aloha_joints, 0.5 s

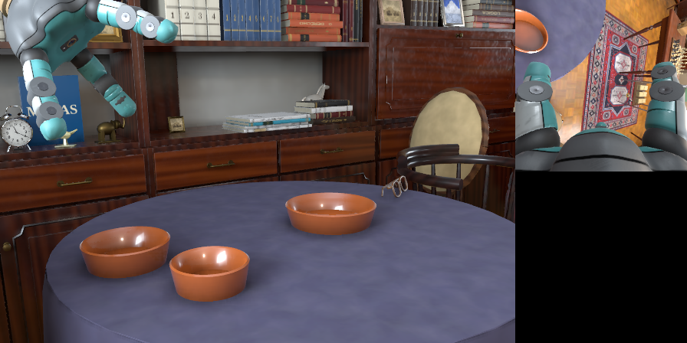R joints -42 -8 136 -28 56 109, 387 204 305, 68 8 -73, 41 -86 29, 133, tips 0 -80 120, 70 40 120, -70 40 120. Torso joints 91. Camera 671 -238 310, -28 94 -20, 96 28 -3
[-0.725, -0.141, 2.379, -0.489, 0.976, 1.896, 1.00, 0.000, -0.080, 0.120, 0.070, 0.040, 0.120, -0.070, 0.040, 0.120, 0.091]

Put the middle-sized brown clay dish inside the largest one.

[-0.726, -0.147, 2.370, -0.489, 0.977, 1.896, 1.00, 0.000, -0.080, 0.120, 0.070, 0.040, 0.120, -0.070, 0.040, 0.120, 0.071]
